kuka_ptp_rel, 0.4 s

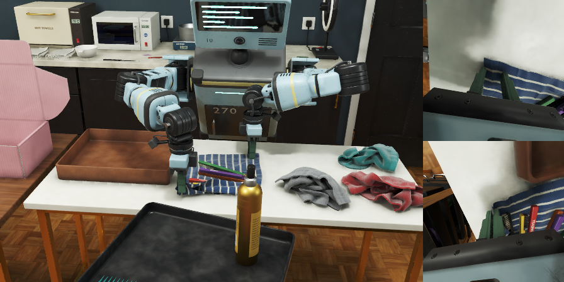R joints 137 21 -102 68 102 -86 -44, 643 -141 832, 1 1 -100, -100 0 -1, 2. L joints 147 23 -105 128 102 -74 18, 360 59 813, 0 0 -100, 99 12 0, 31. Torso joints 259. Base. Camera 1674 38 1477, -90 -8 -43, -9 100 1

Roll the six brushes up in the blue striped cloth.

R: GRIP(3.8)
L: PTP_REL {A1 -0.02, A2 0.05, A3 0.01, A4 -0.01, A5 0.05, A6 0.01, A7 -0.05}
L: GRIP(25.9)
